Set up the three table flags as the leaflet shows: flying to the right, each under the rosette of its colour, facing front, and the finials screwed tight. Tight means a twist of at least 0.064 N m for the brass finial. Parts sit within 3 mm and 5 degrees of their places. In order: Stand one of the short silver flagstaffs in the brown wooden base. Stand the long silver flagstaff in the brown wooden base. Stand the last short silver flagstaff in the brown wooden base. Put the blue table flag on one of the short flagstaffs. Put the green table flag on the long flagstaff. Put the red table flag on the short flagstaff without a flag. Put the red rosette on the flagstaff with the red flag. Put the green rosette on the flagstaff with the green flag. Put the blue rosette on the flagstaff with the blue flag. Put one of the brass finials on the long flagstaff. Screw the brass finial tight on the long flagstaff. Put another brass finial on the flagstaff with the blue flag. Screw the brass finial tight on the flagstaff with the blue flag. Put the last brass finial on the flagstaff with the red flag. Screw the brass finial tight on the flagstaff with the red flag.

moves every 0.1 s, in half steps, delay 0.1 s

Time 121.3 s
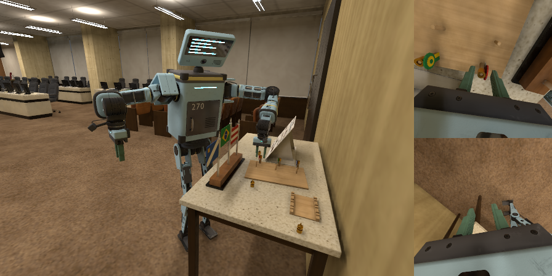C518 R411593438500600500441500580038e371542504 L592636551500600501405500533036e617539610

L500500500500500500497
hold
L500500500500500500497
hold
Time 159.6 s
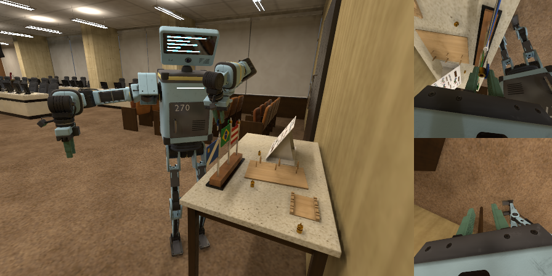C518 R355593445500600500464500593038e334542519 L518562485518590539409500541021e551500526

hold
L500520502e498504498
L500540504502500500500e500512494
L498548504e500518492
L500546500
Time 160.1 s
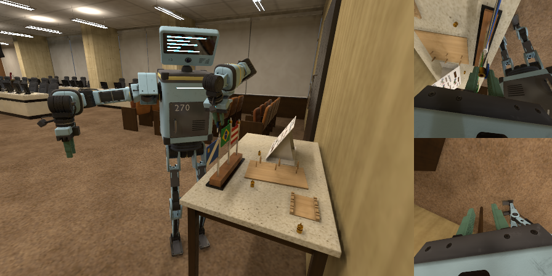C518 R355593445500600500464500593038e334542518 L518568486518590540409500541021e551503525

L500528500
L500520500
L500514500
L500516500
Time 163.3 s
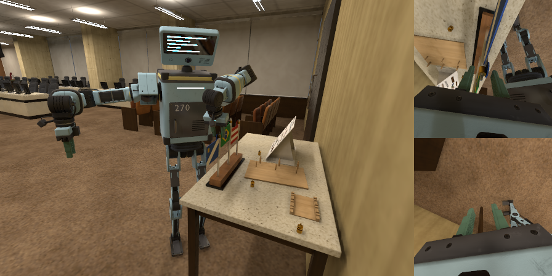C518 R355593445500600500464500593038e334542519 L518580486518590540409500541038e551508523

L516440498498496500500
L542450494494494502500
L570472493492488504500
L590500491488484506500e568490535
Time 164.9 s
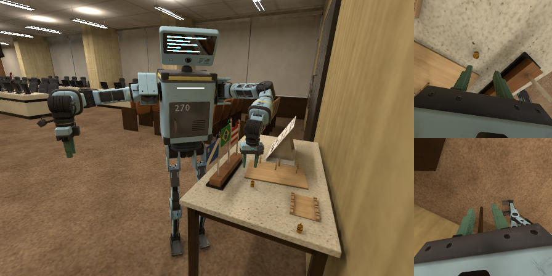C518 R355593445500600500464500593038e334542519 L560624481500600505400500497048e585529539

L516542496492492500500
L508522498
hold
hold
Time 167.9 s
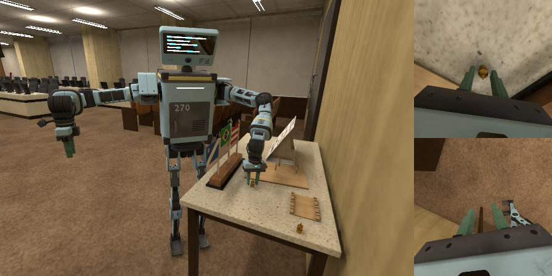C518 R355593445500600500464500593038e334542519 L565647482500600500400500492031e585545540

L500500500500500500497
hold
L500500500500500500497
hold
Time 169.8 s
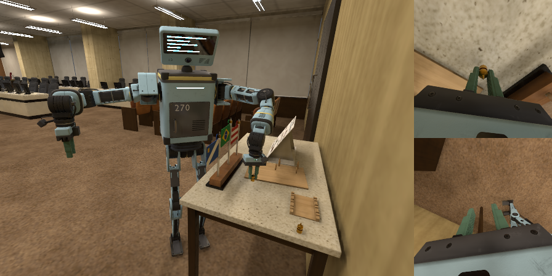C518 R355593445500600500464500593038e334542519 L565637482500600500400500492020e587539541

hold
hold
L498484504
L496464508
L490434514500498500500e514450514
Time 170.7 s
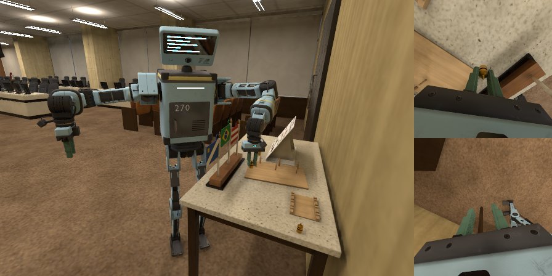C518 R355593445500600500464500593038e334542519 L562618487500600499400500490020e592526547

L482386530e510436534
L482386530502496500500
L482386528
L482386528500496500500
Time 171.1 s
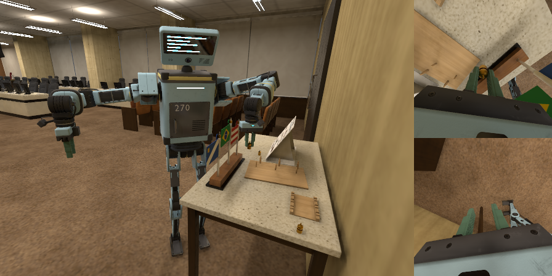C518 R355593445500600500464500593038e334542519 L558593493500600500401500488020e594512555

L482386528500496500500
L482386530502496500500e494446532
L480390532
L472404540502498500500
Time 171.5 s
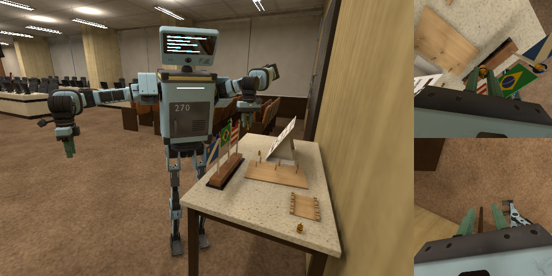C518 R355593445500600500464500593038e334542519 L553565500500600499401500484020e594499565

L465426552502496500500
L455452569500496500500
L447476581500496500500e498472534
L447498579
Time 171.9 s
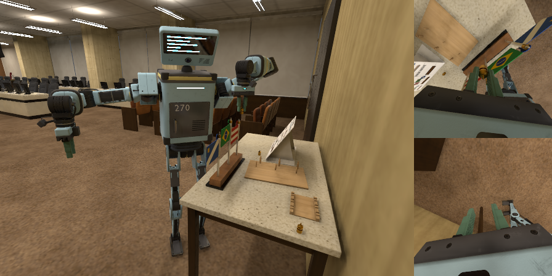C518 R355593445500600500464500593038e334542519 L546552510500600499402500482020e594494570

L455512565502498500500
L474522538
L490528514
L498522502
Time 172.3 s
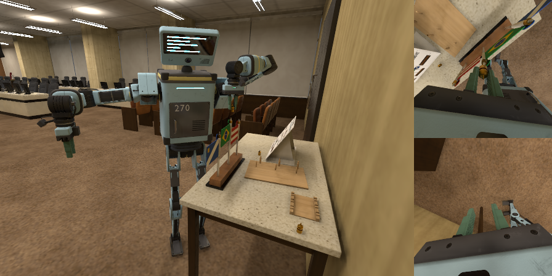C518 R355593445500600500464500593038e334542519 L536553523500600500402500481020e594491574

hold
hold
hold
L500500500
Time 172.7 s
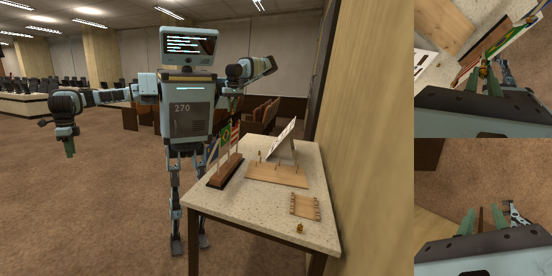C518 R355593445500600500464500593038e334542519 L536556524500600500402500481020e594492573

hold
L502500498
L502498496
hold
L500500500
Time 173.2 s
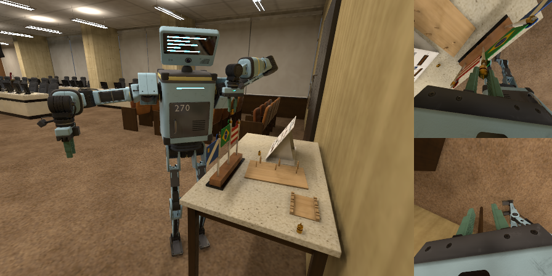C518 R355593445500600500464500593038e334542519 L536556523500600500402500481020e594492573

hold
L500502500
L498514502
L496526502
L496526502
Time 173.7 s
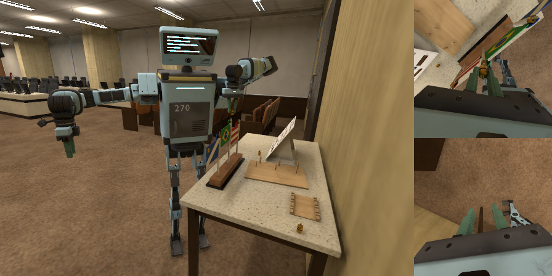C518 R355593445500600500464500593038e334542519 L536559523500600500402500481020e594493572

L496520502
L498514502
L500508500
L500504500
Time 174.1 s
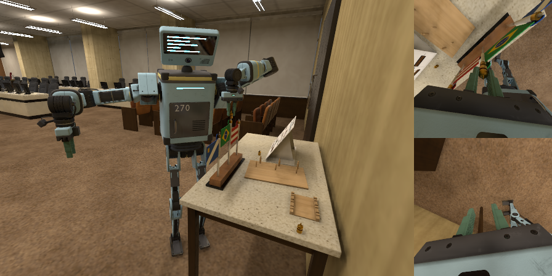C518 R355593445500600500464500593038e334542519 L535562524500600500402500481020e595494571

hold
hold
L502504500500544500500e502504500
L502504500500588500500
L502504500500606500500
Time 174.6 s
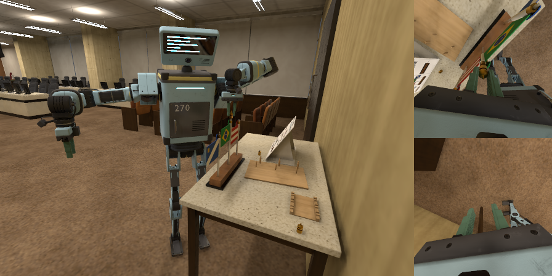C518 R355593445500600500464500593038e334542519 L536562524500600500400500503020e595495571

L502504498500608500500
L502502498500610500500e506522492
L502502500500608498500
L502502500500608498500e506518494
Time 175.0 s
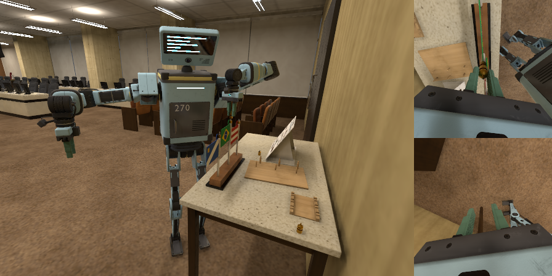C518 R355593445500600500464500593038e334542519 L536562524500600500432500574020e597500570

L502502498502608500500
L500502498502610500500e504518492
L500502498500610500500
L500502498500608500500
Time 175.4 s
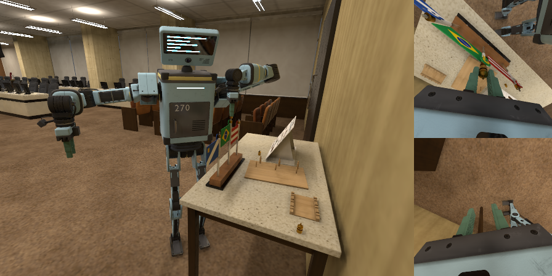C518 R355593445500600500464500593038e334542519 L536562523500600500507500600020e598504568

L500502498500608500500e504516494
L500502498500606498500
L500500500500608498500
L498500500502606500500e502514492
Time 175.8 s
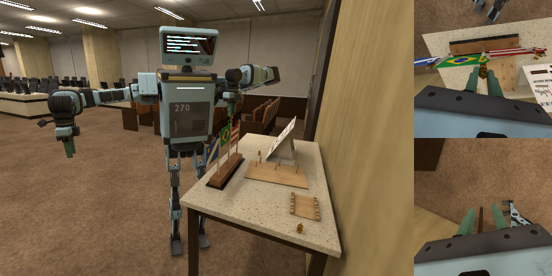C518 R355593445500600500464500593038e334542519 L536562523500600500576500564020e599507567

L498500500502608500500
L498500500500608500500
L498500500500608500500e500514494
L498500500500608498500
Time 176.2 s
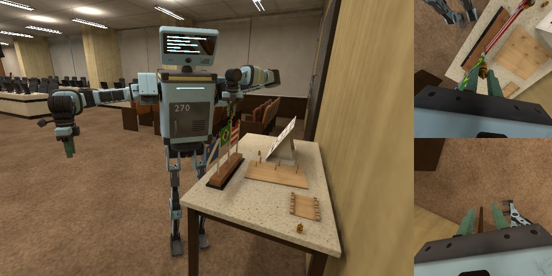C518 R355593445500600500464500593038e334542519 L536562523500600500598500479020e600512565

L498500500500598498500
L500500500500562500500e502506498
hold
hold
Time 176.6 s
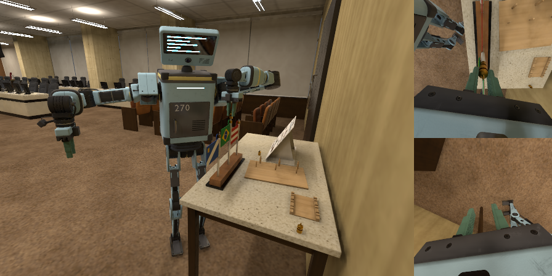C518 R355593445500600500464500593038e334542519 L535562523500600500577500437020e600514564

hold
L500500500500500500509
hold
hold
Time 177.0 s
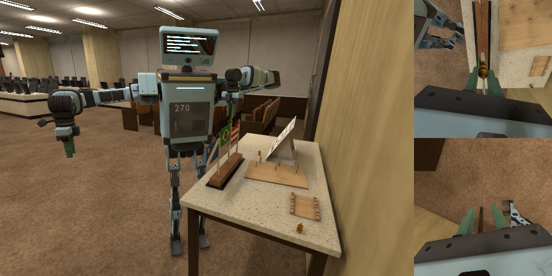C518 R355593445500600500464500593038e334542519 L535562523500600500577500436028e600514564

hold
L500500500500474500500
L500500500500428500500
L500500500500396500500e496484504
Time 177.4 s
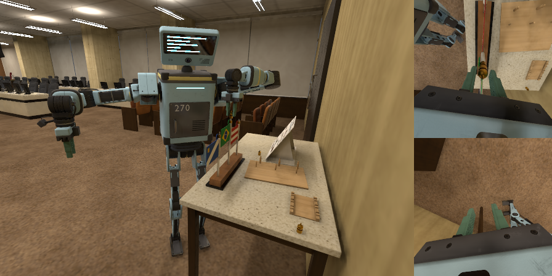C518 R355593445500600500464500593038e334542519 L536562523500600500590500457029e600513564

L500500500500386500500
L500500500500386500500e498480508
L500500500500384500500
L500498500500384500500
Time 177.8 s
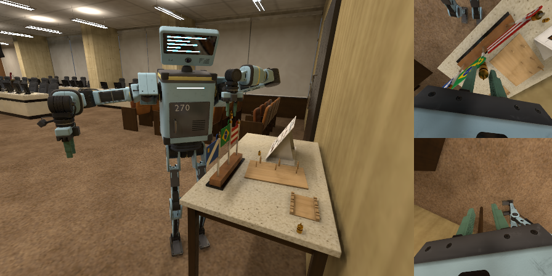C518 R355593445500600500464500593038e334542519 L535562523500600500592500540029e599509566

L500500500498384500500e496480508
L500500500498384500500
L500500502500384500500e498478510
L500500502500384502500
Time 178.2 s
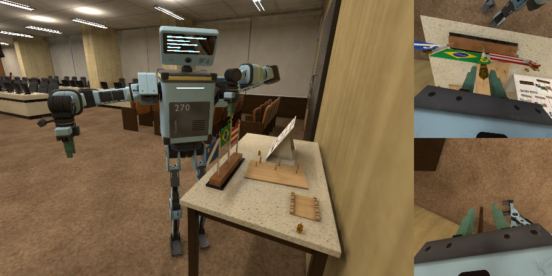C518 R355593445500600500464500593038e334542519 L535562523500600500528500596029e598505567

L502500500498386500500
L502500500498384500500e494478510
L500500500500384500500
L500498500500384500500
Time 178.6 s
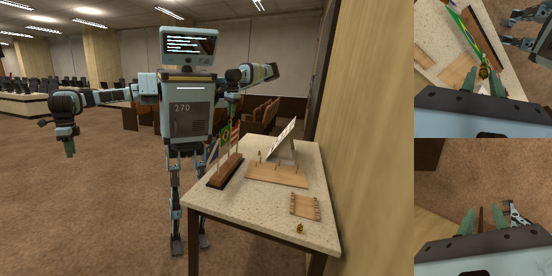C518 R355593445500600500464500593038e334542519 L536562523500600500446500584029e597500569

L500500500500384500500e492476508
L500500500498386500500
L500500500498384500500
L500500502500384500500e490476508
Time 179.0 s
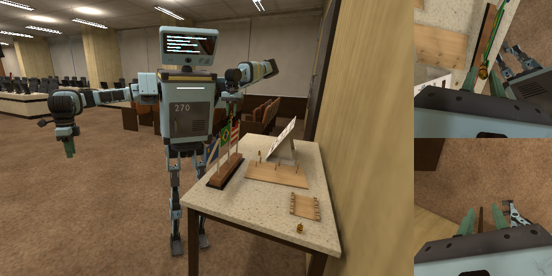C518 R355593445500600500464500593038e334542519 L536562523500600500401500513029e595496570

L500498500500384500500
L500498500498386500500e486472510
L500500500498384500500
L500500500500384500500
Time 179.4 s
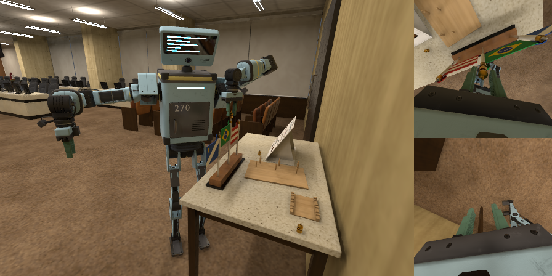C518 R355593445500600500464500593038e334542519 L536562523500600500419500442029e593492572

L500500500500384500500e482468510
L500500500500386500500
L500500500498384500500
L500502502500410500497
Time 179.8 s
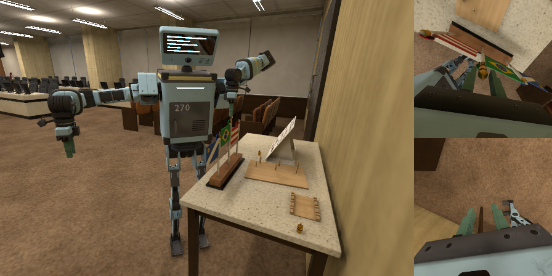C518 R355593445500600500464500593038e334542519 L536562523500600500504500400029e588484574

L502500502500456500500
L502500500500488500497
hold
L500498500500502500497
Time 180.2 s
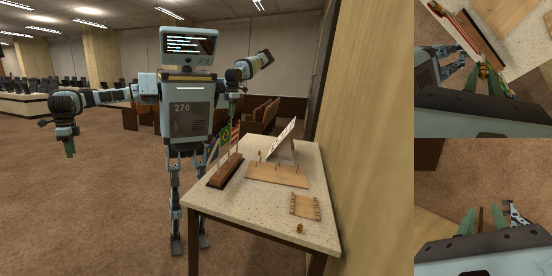C518 R355593445500600500464500593038e334542519 L536562524500600500523500403023e588483575

hold
L500500500500500500497
hold
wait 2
L498500500500548500500e518528490
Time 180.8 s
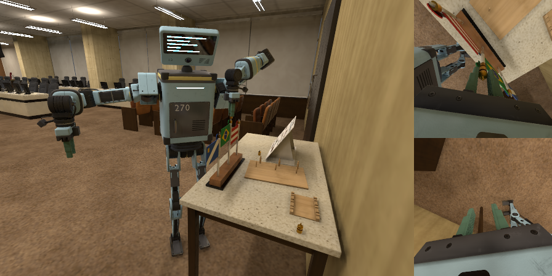C518 R355593445500600500464500593038e334542519 L536562524500600500523500403020e588483575

L498498500500598500500
L502500498502614500500
L502500498500616500500
L498500500500616500500e514526492
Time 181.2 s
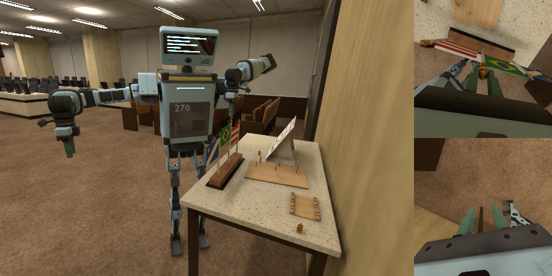C518 R355593445500600500464500593038e334542519 L536562523500600500447500415020e593491572

L498500502500614500500
L500500500500614500500
L500500500502616500500e508520492
L500500500500616500500
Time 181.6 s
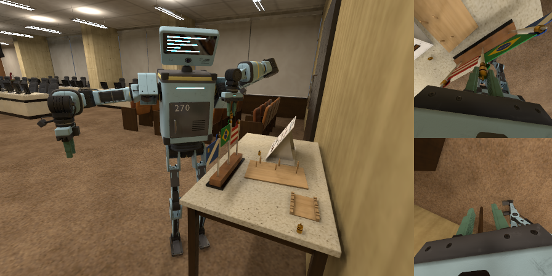C518 R355593445500600500464500593038e334542519 L536562523500600500403500474020e595496571

L500500500500616500500
L500500500500616500500e506522492
L500500500500616498500
L500498500500614498500
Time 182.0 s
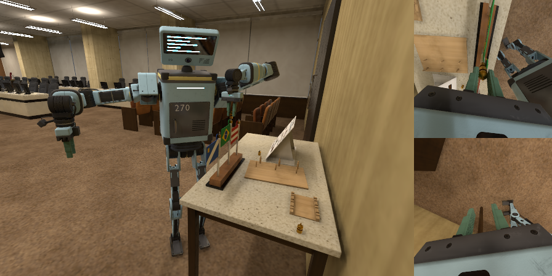C518 R355593445500600500464500593038e334542519 L536562523500600500418500557020e597500569

L500500500502616500500e506518494
L500500498502616500500
L500500500500616500500
L500500500500616500500e506518496
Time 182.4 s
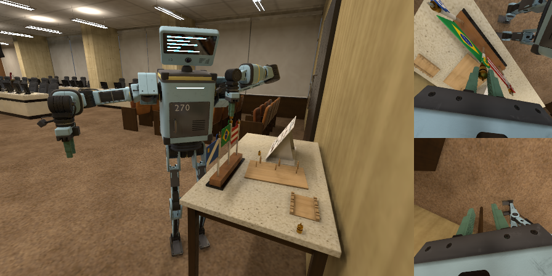C518 R355593445500600500464500593038e334542519 L536562523500600500501500600020e599506567

L500500500500614500500
L500500500500616500500
L500500500500616500500e502514494
L500500500500616498500
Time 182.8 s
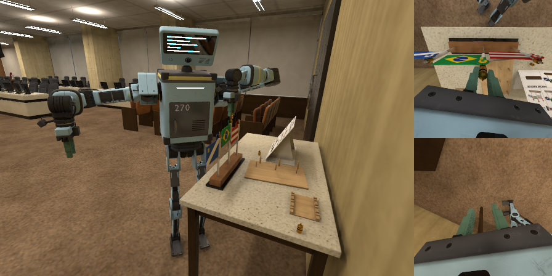C518 R355593445500600500464500593038e334542519 L536562523500600500576501564020e600510566

L500500500500616498500
L500500500500616500500e500514494
L500500500502616500500
L500500500500616498500
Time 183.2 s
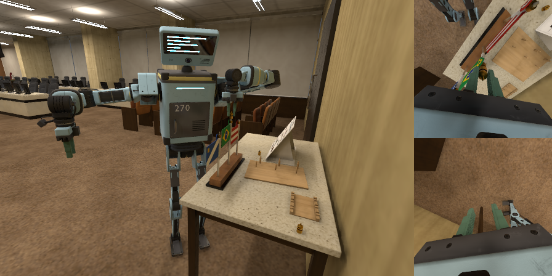C518 R355593445500600500464500593038e334542519 L536562524500600500599500483020e600513565

L498500498500608498500e500514494
L500500500500568500500
L500500500500524500500
hold
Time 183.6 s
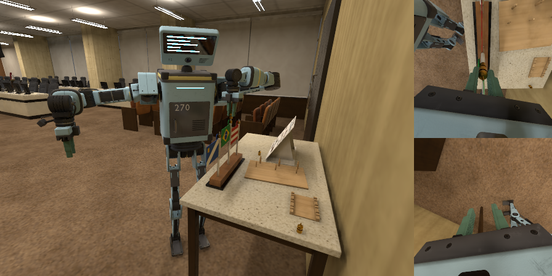C518 R355593445500600500464500593038e334542519 L536563524500600500577500436020e600515564

hold
L500500500500500500509
hold
hold
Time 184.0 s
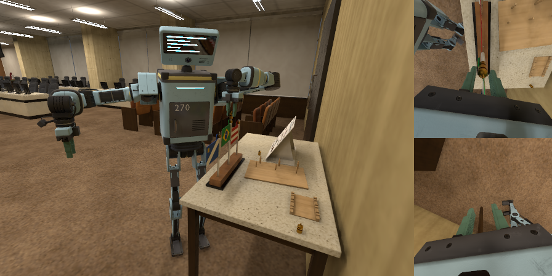C518 R355593445500600500464500593038e334542519 L536562524500600500577500436029e600515564

hold
L500500500500492500500
L500500500500452500500
L500498500500408500500e498484502
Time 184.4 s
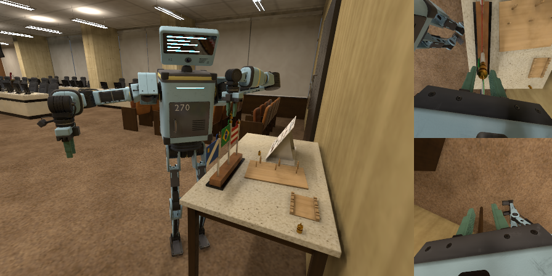C518 R355593445500600500464500593038e334542519 L536563524500600500581500442029e600515564

L500498500500388500500
L500500500500384500500e498482506
L500498500500384500500
L500500500500384500500
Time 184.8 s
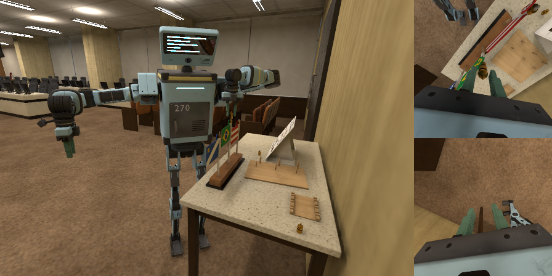C518 R355593445500600500464500593038e334542519 L536562523500600500595500531029e600511565

L500502500500386500500e498482506
L500500500498384500500
L500498500498384500500e496478508
L500500500498384502500
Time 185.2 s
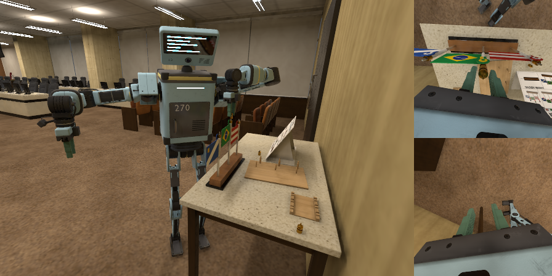C518 R355593445500600500464500593038e334542519 L536562523500600500539500592029e599507567

L500500500500384500500
L500500500500384500500e494478506
L500498500498386500500
L500498500498386500500
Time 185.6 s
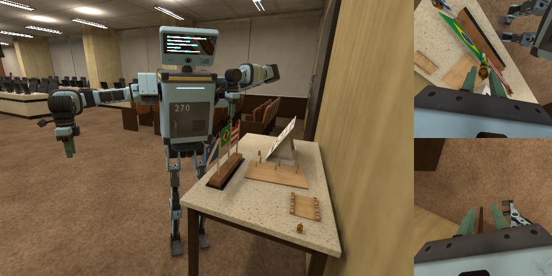C518 R355593445500600500464500593038e334542519 L536562523500600500455500589029e598503568

L500500500500384502500e494478510
L500500500500384502500
L500500500498384500500
L500500500500384500500e490478506
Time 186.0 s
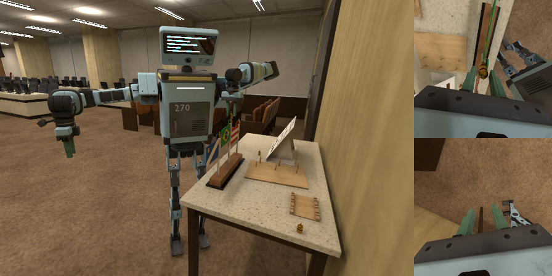C518 R355593445500600500464500593038e334542519 L536562523500600500406500534029e597500569

L500500500500384500500
L500498500500384500500
L500500500500384500500e488476506
L500500500500386500500
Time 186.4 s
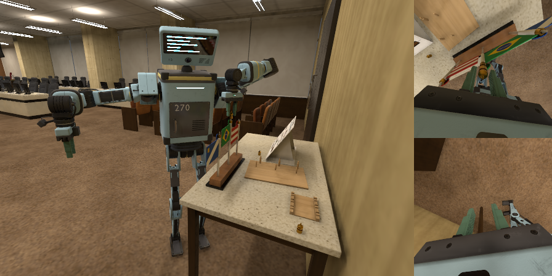C518 R355593445500600500464500593038e334542519 L536562523500600500413500450029e595495571

L500500500498384500500e484470510
L500500500500384500500
L500498500500384500500
L500500500500394500497e484470510
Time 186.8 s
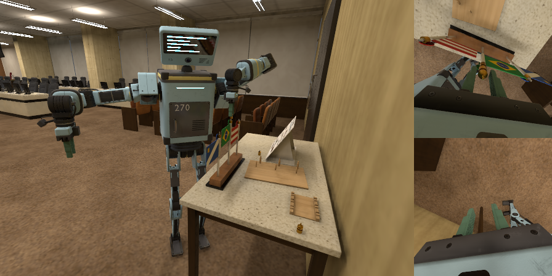C518 R355593445500600500464500593038e334542519 L536562523500600500493500400029e591488573

L500500500500434500500
L500500500500476500497
hold
L500500500500500500497
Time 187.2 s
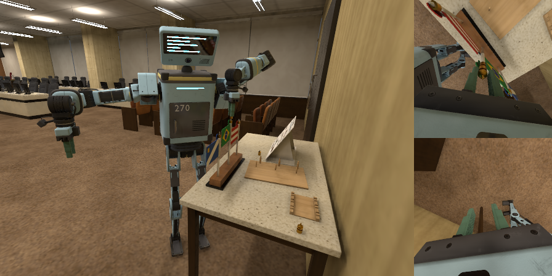C518 R355593445500600500464500593038e334542519 L536562523500600500523500403023e589485574

hold
L500500500500500500497
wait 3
L500500500500550500500
L500500500500598500500
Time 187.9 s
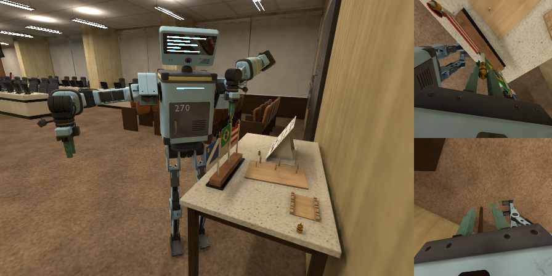C518 R355593445500600500464500593038e334542519 L536562523500600500518500402020e590486573

L500500500500614500500
L500500500500614498500e512522492
L500500500500616498500
L500500500502616500500
